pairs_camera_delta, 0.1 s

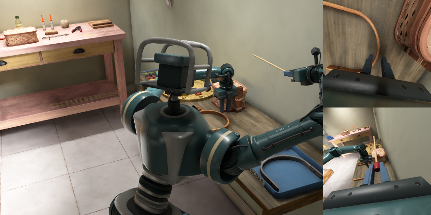R 526 -142 1409, -34 -12 93, 93 -20 31, 16. L 322 9 1738, 4 89 46, 92 -21 33, 24. Base. Camera 876, -4 -89 -46

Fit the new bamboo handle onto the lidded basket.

R: position x=+0 y=+0 z=+0 grip=-16 | L: position x=+2 y=+20 z=+11 rotation rx=+0.0 ry=+0.0 rz=-0.1 grip=-1 | base forward=+0 left=+0 turn_left=+0.0
